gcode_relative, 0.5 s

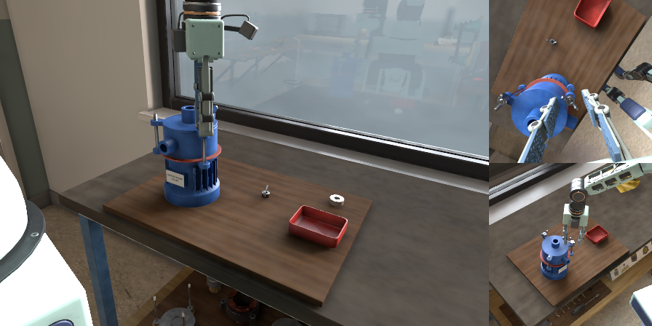R 448 234 214, 1 1 -100, -50 -87 -1, 47. Base. Camera 58 -273 423, 64 64 -42, 72 -69 4

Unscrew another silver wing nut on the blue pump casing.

G91 G1 X-0.4 Y0.3 Z0.5 A0.2 B0.4 C-64.1 S47.4
